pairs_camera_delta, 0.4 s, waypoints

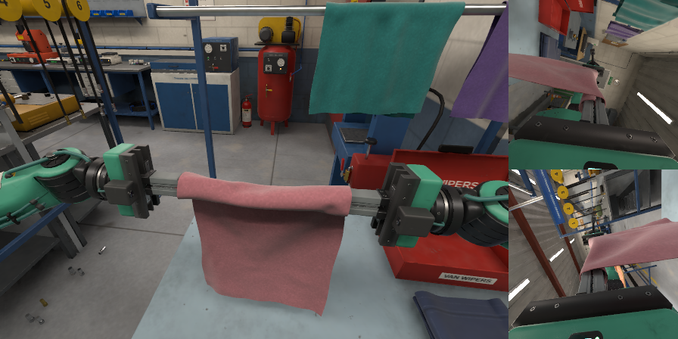R 111 43 338, -99 -8 11, -2 89 45, 2. L -96 26 365, 99 7 -11, 1 -89 -45, 2. Base. Head 8 32. Camera 602, 0 -85 -53

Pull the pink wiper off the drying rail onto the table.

R: position x=+20 y=+46 z=-7 rotation rx=-2.4 ry=-0.3 rz=-0.2 grip=-2 | L: position x=+20 y=+46 z=-6 rotation rx=-2.2 ry=-0.2 rz=+0.2 grip=-2 | base forward=+0 left=+0 turn_left=+0.0
